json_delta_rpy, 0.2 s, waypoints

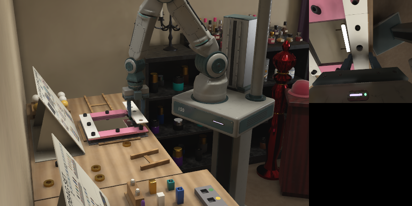R 294 -228 77, 0 0 -100, -89 45 0, 49. Base. Camera 1373 959 760, -66 -65 -37, -70 71 0

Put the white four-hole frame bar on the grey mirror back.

{"arm": {"position": {"x": -0.2, "y": -1.0, "z": -5.1}, "rotation": {"roll": 0.0, "pitch": 0.0, "yaw": 0.1}, "grip": 0.35}}
